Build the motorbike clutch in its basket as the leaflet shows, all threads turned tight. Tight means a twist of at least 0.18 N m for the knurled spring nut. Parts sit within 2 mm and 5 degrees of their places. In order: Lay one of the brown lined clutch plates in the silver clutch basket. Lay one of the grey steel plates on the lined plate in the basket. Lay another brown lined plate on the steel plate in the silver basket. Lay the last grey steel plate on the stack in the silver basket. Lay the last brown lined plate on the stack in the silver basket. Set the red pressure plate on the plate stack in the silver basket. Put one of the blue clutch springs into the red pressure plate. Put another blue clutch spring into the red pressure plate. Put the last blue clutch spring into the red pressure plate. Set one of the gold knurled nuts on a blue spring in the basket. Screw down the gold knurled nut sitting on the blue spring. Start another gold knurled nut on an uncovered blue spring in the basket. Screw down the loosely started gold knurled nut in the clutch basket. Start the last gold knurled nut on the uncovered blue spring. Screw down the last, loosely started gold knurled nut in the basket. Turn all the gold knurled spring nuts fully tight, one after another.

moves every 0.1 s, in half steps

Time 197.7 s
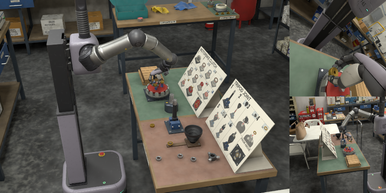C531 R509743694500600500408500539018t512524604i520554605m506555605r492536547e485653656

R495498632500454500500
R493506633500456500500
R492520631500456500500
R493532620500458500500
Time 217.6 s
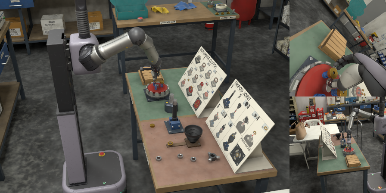C531 R509753727501600500497500600035t512516604i520563605m505563605r492534555e485653662

R495500497499356503500
R495500497499356503500
R496498499498356501500
R496498499498358501500
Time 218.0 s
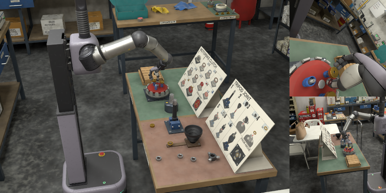C531 R508753727501600500425501566035t512516604i520563605m505563605r492534555e487661671

R497498499498358501500
R497496499499382503500
R496496499499424503500
hold
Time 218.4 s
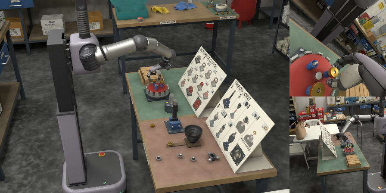C531 R508753726500600500401500512035t512516604i520563605m505563605r492534555e487671682

hold
hold
hold
Rt500504500i500496500m500496500
Rt500505500m500495500
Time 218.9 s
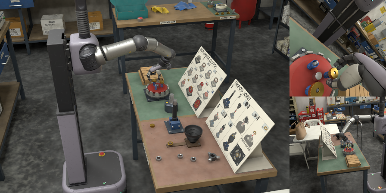C531 R508753726500600500400500509034t512516604i520562605m505563605r492534555e487671683

Ri500495500m500495500
Rt500504500i500495500m500495500
Rt500504500i500495500m500495500
Rt500504500i500495500m500495500
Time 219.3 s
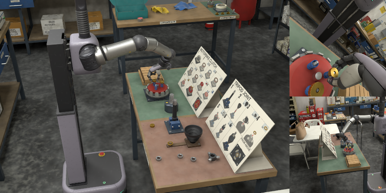C531 R508753726500600500400500509023t513521604i520556605m505556605r492534555e487671683

Rt500499500i500495500m500495500
Rt500504499i500498499m500498499
Rt501514496i499495498m500494497r500500499
Rt502523492i499491496m499491495r500500497
R500500500500508500500t503524491i498490496m499490495
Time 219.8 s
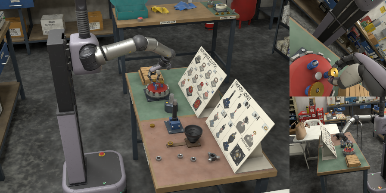C531 R508753726500600500400500509018t512523604i520554605m505554605r492534554e487671683

R498498501499544498500t503523492i498489497m499489496e503476476
R498498501499588498500r500500498
R498498501500622500500i499488497m500490496r500500498
R498498501500638500500i499488496r500500498
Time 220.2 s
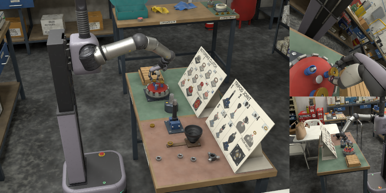C531 R508753726501600499411501545017t512524604i520554605m504553605r492534551e487666677

R498498501500642500500e492430425
R498498501500644500500r500500498
R498498501500644500500
R498498501500644500500
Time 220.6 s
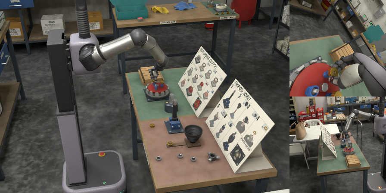C531 R508753726500600499461501592017t512523604i520553605m505553605r492534549e486656666

R498498501500644500500r500501499
R498498501500644500500
R498498501499644498500e505512471
R498498501499642498500r500501499
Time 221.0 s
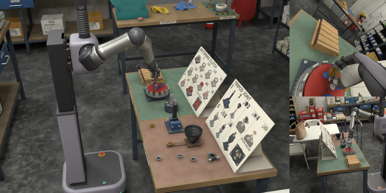C531 R508753726499600500540500592017t511523604i520553605m505553605r492535548e485653659

R498498501497642499500
R498500501498642501500
R498498501499644498500e506528576
R498498501499644498500
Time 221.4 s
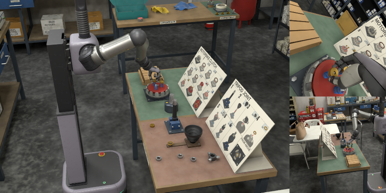C531 R508753726499600500594501535017t511524604i520553605m505553605r492536547e486656665

R498498501499644498500
R498498501497644499500
R498498501497644499500
R499498503498644501500t505523491
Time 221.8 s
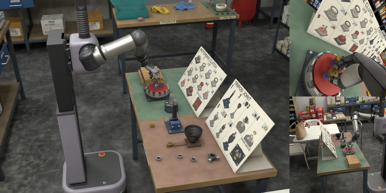C531 R508753726500600500585501447017t511523604i520553605m505553605r492536547e486663678

R499498503500644500500
R498498501500644500500
R499498503500644500500
R498500501500644500500
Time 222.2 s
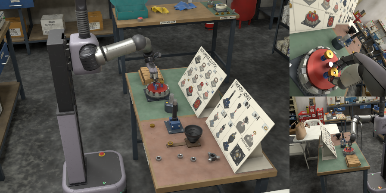C531 R508753726500600501519501402017t512524604i520553605m505553605r492536547e486673686

R498498501500642500500
R498498501500642500500
R500498500500642500500
R500498500500644500500
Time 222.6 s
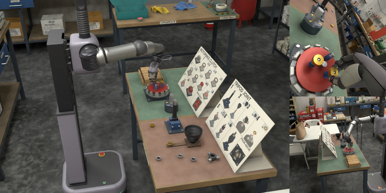C531 R508753726500600501451501413017t512524604i520554605m505553605r492536547e486682687

R500498500498644501500
R500500500498644501500
R500500500498644501500
R499498498500636500500
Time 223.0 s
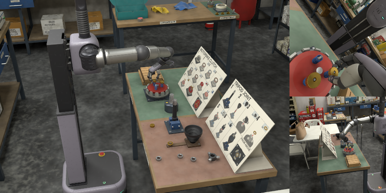C531 R508753726501600500403501475017t513524604i520554605m505553605r492536547e490685678

R497498499500600500500
hold
R498498501
R498498501500506500500
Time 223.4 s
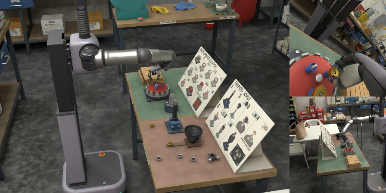C531 R508753726500600500404500528017t512524604i520554605m505553605r492536547e491683667

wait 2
Rt502512497i499493498m500495498
Rt500499500i500499500m500499500
Rt500498500i500502500m500501500
Rt500498500i500503500m500503500
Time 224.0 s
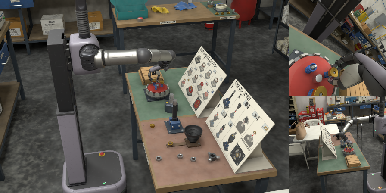C531 R508753726500600500404500528021t512521604i521556605m505554605r492536547e491683667

Rt500497500i500504500m500504500
Rt500494500i500507500m500508500r500499502
Rm500507500r500499504
Rr500499504
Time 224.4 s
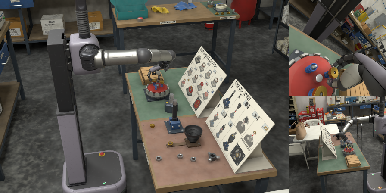C531 R508753726500600500404500528033t512516604i521562605m505562605r492535550e491683667

Rr500499505
Rm501501500r500499504
Ri499500500r500499504
Rr500500502
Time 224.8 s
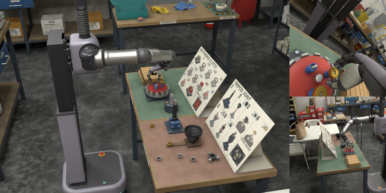C531 R508753726500600500404500528035t512515604i520563605m505563605r492533555e491683667

R498498501500476500500
R498500501499434498500
R498500501499394498500
R497500503500370500500
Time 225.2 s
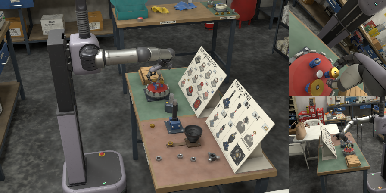C531 R509753726501600500400501491035t512515604i520563605m506563605r492534555e490685674

R497498503500360500500
R496496501498356501500
R498496501498356501500
R498498501498356501500
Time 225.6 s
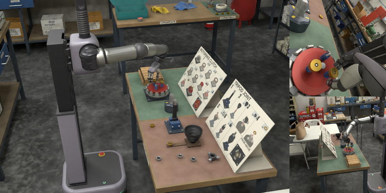C531 R508753726501600501437501422035t512515604i520563605m506563605r492534555e487684686

R498498501498356501500
R498498501500356500500e496440501
R498498501500356500500
R497498499500356500500
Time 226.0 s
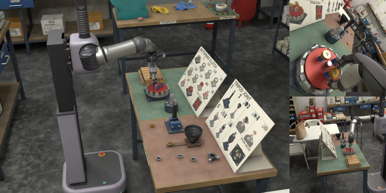C531 R508753727500600501514501401035t512515604i520563605m506563605r492534555e486676687

R497498499498356501500
R497498499498358501500
R497498499498358501500
R496498501500356500500
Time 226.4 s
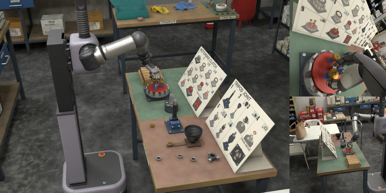C531 R509753726500600500581500441035t512515604i520563605m506563605r492534555e486665681

R496498501500356500500
R494498502500356500500
R496498501500356500500
R496500501500356500500e500478410
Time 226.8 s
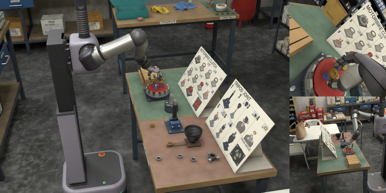C531 R509753727500600500598500518035t512515604i520563605m506563605r492534555e486658669

R496500501500356500500
R496498499500356500500
R496498499500356500500
R498498501500356500500
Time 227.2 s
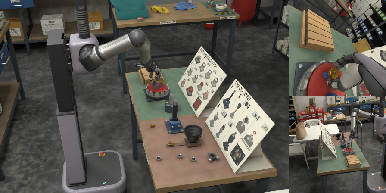C531 R508753727500600500563500578035t512515604i520563605m506563605r492534555e485654659

R498498501500356500500
R497498499500356500500
R495498497501356502500e509526552
R495500497499356503500
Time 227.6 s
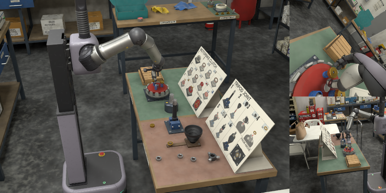C531 R509753727501600500477500597035t512515604i520563605m506563605r492534555e485654664

R495498497499356503500
R496498499498356501500
R496498499498358501500
R497498499498358501500
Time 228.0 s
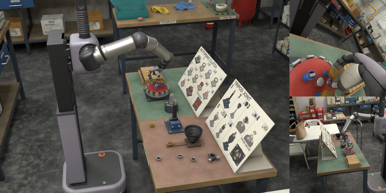C531 R508753727501600500413501550035t512515604i520563605m506563605r492534555e487664675

R497498499498382501500
R497496499499424503500
hold
R497498499
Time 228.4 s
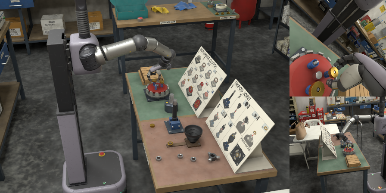C531 R508753726500600500400500509035t512515604i520563605m506563605r492534555e486671684

hold
hold
Rt501504500i500496500m500496500
Rt501505500m500495500
Ri500496500m500495500
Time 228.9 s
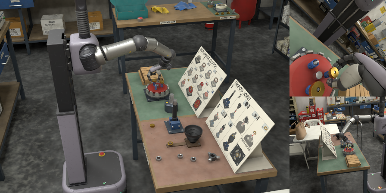C531 R508753726500600500400500509030t512518604i520560605m506560605r492534555e486672684

R498498501t500504500i500496500m500495500
Ri500496500m500495500
Rt500503500i500496500m500495500
Rt500503500i500495500m499500500
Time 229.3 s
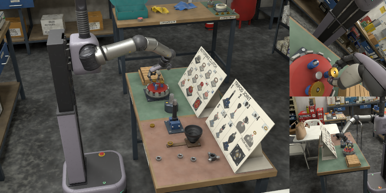C531 R508753726500600500400500509022t513522604i520556605m506556606r492534555e486672684

Rt500503500i500501500
Rt500504499i500498499m500496498
Rt501512497i499493498m500492497r500500498
R498500501500508500500
R498500501499544498500t501513496i499491497m500492497r500500497
